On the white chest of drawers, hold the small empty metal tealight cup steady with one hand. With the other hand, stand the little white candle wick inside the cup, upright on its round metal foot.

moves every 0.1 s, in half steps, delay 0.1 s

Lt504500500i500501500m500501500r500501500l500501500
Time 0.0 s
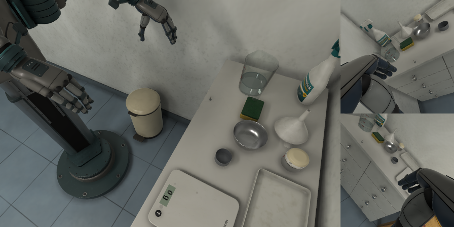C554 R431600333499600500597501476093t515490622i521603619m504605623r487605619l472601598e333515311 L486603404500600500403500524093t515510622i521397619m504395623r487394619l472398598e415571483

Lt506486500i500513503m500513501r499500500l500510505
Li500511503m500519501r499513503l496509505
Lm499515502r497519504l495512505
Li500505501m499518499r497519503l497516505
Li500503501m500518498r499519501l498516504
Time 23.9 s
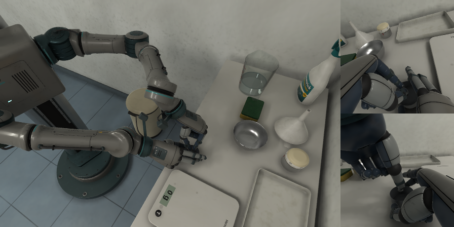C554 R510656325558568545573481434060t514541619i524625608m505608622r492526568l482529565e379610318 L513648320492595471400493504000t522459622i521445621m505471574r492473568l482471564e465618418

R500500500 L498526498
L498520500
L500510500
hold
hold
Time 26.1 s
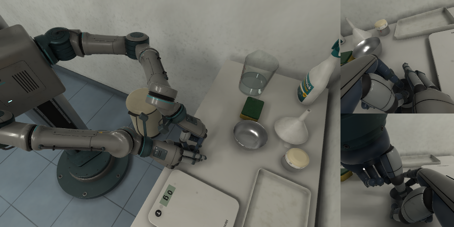C554 R510656325558568545573481434060t514541619i524625608m505608622r492526568l482529565e379610318 L514648320492595471400493504000t520464622i521441622m505471574r492473568l482471564e465617418

L502474511
Li500501500
hold
L500500500
Rt506494501m500506498 Li500499500
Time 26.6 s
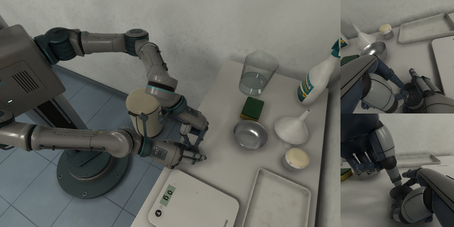C554 R510656324558568545573481434060t514541619i524625608m505608622r492526568l482529565e379610318 L514643322492595471400493504000t520464622i521442622m505471574r492473568l482471564e465616419

hold
Rt504496501m500506498
Rt499499500m500506498 Li500501500
Rt497500500m500505498
Rm499504498
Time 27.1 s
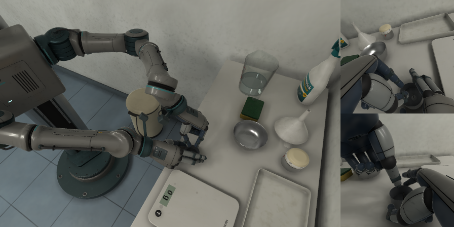C554 R510656325558568545573481434069t518536619i524625608m505617620r492526568l482529565e379610318 L514643322492595471400493504000t520464622i521442622m505471574r492473568l482471564e465615419

Rm499503499 Li500499500
hold
hold
Rm500501500
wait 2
R489486496i500499501e490482480 L499500496500500498500
R477470491e482466461 L498500491501500496500
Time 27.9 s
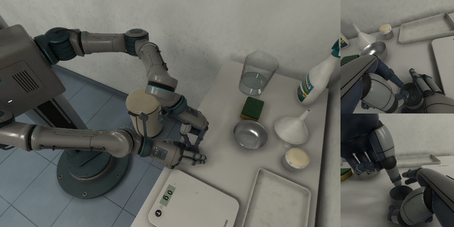C554 R509655324558568545573481434072t517536620i524625608m504622618r492526568l482529565e378609317 L514643322493595471400494504000t520464622i521441622m505471574r492473568l482471564e465616419

R464456488e469448451 L496500491499500494500
R451450492e457442442 L497500493499500494500
R444448496e448440444 L499502496499500496500
R441452500 L499504494499500496500
R446462503 L499506494501500496500
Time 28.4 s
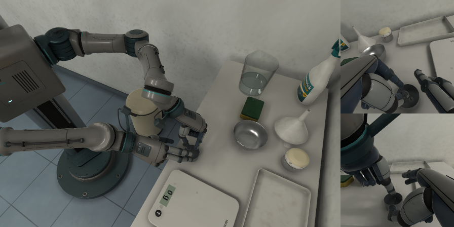C554 R496642322559568544572480434071t516536620i524624608m504622618r492526568l482529565e367595302 L513644320498596471400499504000t520464622i521441622m505471574r492473568l482471564e465616418

R454470505
R473484502 L500504498500500498500
R491496502
hold
hold
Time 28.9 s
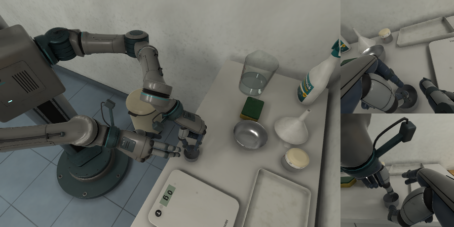C554 R490638323558568544573481434071t516536620i524624608m504622618r492526568l482529565e361590298 L513645319499596471400500504000t520464622i521441622m505471574r492473568l482471564e465616418

Lt500508500i500492501
Lt501523500
Lt501531501i499488501
Lt500523500i500487501
Lt500511499i500487500
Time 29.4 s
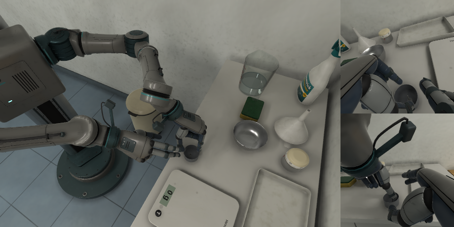C554 R490638323558568544573481434071t516536620i524624608m504622618r492526568l482529565e361590298 L513645319499596471400500504028t521493623i520427624m505471574r492473568l482471564e465616418

Li500487500
Li500488499
Li500491499
hold
hold
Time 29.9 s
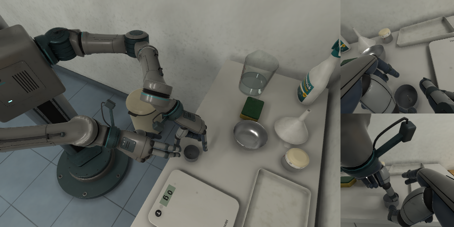C554 R490638323558568544573481434071t516536620i524624608m504622618r492526568l482529565e361590298 L513644319499596471400500504039t521495622i521411623m505471574r492473568l482471564e465616418

L500522502
L501544504
L502548502
L500538500
L500522500
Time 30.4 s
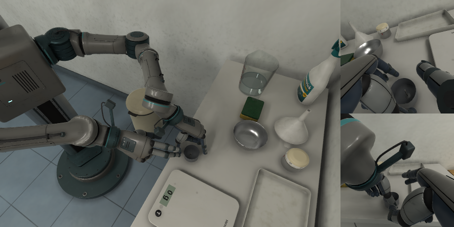C554 R490638323558568544573481434071t516536620i524624608m504622618r492526568l482529565e361590298 L514654319499596471400500504040t521496622i521410623m505471574r492473568l482471564e465619419

hold
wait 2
Lt499497500i501502500
hold
Li500503500
Lt500498500i500506500
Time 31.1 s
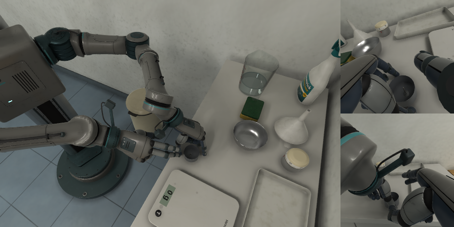C554 R490638323558568544573481434071t516536620i524624608m504622618r492526568l482529565e361590298 L514654319499596471400500504036t520493622i521413623m505471574r492473568l482471564e465619419

Lt500498500
Lt500498500i500506500
Lt500498500
Lt500498500
Lt500498500i500501500
Lt500497500
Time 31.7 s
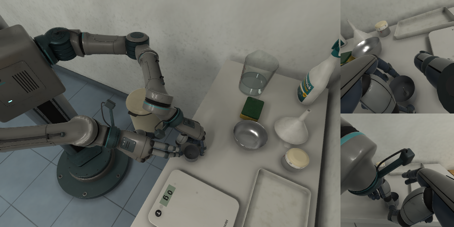C554 R490638323558568544573481434071t516536620i524624608m504622618r492526568l482529565e361590298 L514654319499596471400500504028t520489622i521421623m505471574r492473568l482471564e465619419

Lt500497500
Lt500497500
Lt501497500
L502500500
L519500498t501497500i500501500
L540500494i499502500e500508480
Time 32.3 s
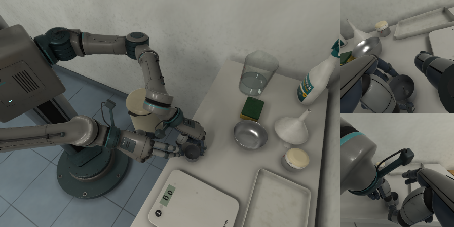C554 R489638323558568544573481434071t516536620i524624608m504622618r492526568l482529565e361590298 L515654319499596471400500504025t521486622i521420623m505471574r492473568l482471564e465619418

L557500490
L566502487t501499499
L566500489t502499499i500502500
L557500492
L546498493t501497500i501502501
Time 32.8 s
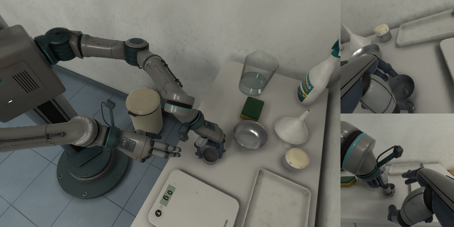C554 R490638323558568544573481434071t516536620i524624608m504622618r492526568l482529565e361590298 L532654316498596471400500504025t523486622i521421623m505471574r492473568l482471564e465620408

L538500496
L521500496
hold
hold
hold
